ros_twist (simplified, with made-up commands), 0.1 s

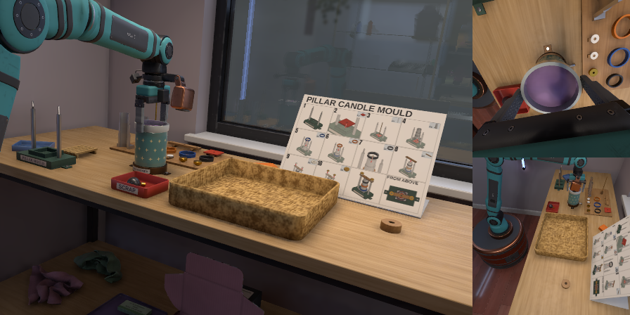R 798 112 138, 0 0 -100, 100 3 0, 110. Camera -238 -645 377, 88 40 -24, 43 -90 9

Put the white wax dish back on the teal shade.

twist: {linear: {x: -0.020, y: 0.001, z: 0.114}, angular: {x: 0.00, y: 0.00, z: 0.00}}
gripper: {position: 0.110}
